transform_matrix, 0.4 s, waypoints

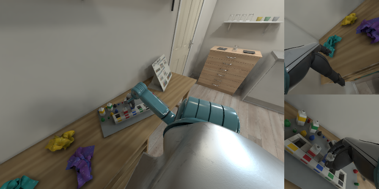R 431 -473 877, -2 -1 -100, 87 -50 -1, 25, tips 14 26 124, 24 66 125, 6 66 125. L 374 179 914, -6 0 -100, -100 0 6, 96, tips 15 12 123, 21 -106 124, 4 -106 125. Base. Head -60 38. Camera 113 -75 1370, 39 -68 -61, -87 -50 0
right matrix: 0.501 0.865 -0.018 0.431 0.865 -0.502 -0.009 -0.473 -0.017 -0.011 -1.000 0.877; gripper: 0.025; thumb: 0.014 0.026 0.124; index: 0.024 0.066 0.125; middle: 0.006 0.066 0.125
left matrix: -0.001 -0.998 -0.062 0.374 -1.000 0.001 0.001 0.179 -0.001 0.062 -0.998 0.914; gripper: 0.096; thumb: 0.015 0.012 0.123; index: 0.021 -0.106 0.124; middle: 0.004 -0.106 0.125
base: 0.000 0.000 0.000
head: -1.048 0.662

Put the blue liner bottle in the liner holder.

right matrix: 0.502 0.865 -0.018 0.430 0.865 -0.502 -0.010 -0.473 -0.017 -0.011 -1.000 0.862; gripper: 0.011; thumb: 0.015 0.038 0.121; index: 0.023 0.060 0.123; middle: 0.006 0.062 0.123
